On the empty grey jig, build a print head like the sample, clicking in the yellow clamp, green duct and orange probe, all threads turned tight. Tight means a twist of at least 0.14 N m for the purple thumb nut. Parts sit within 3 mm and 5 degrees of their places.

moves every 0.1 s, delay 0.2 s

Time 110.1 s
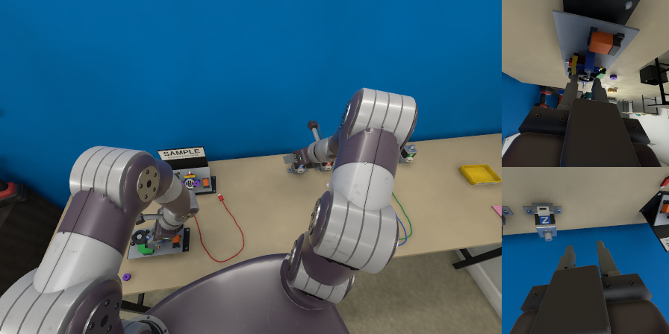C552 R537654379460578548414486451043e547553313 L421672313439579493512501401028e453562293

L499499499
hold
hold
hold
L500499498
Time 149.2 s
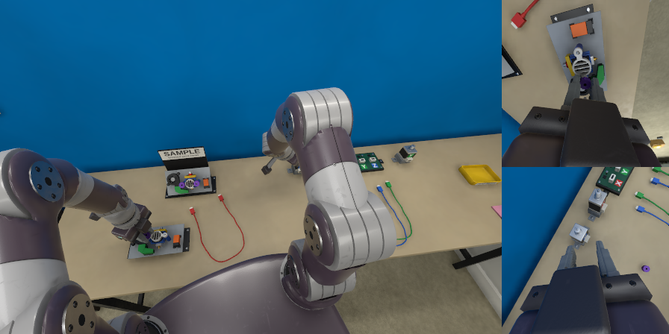C552 R544654379546578542571496429041e525553315 L417669312499600500454500411021e429552281

L500500499501532500500
hold
L500500499500501500500
hold
hold
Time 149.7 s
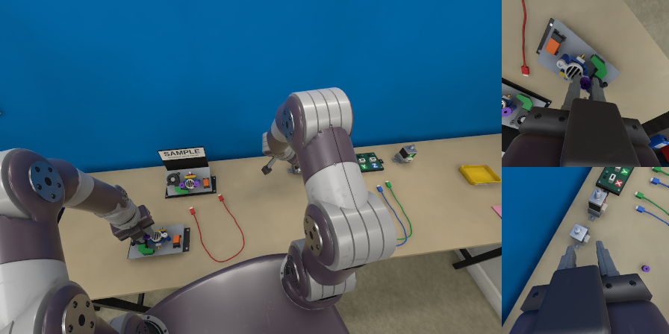C552 R544654379546578542571496429041e525553314 L417669312500600500417500444021e429552281

L500499499500477500508
L500499499500453500500
L500499499500445500500
L500498499500446500500
L500498499500445500500
L500499499500445500500
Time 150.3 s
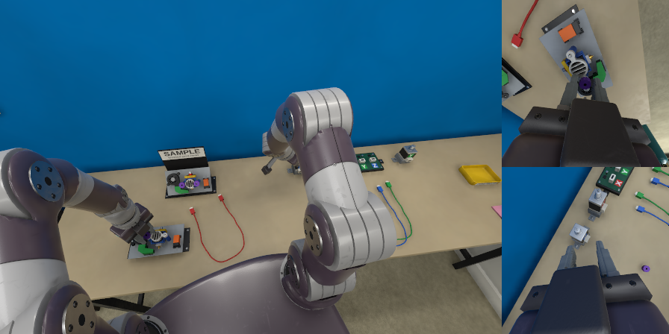C552 R544654379546578542571496429041e525553314 L417669312500600500469500405029e429551281

L500500499500445500500
L500500499500445500500
L500499499500445500500
L501499499500446500500
L501499499500445500500
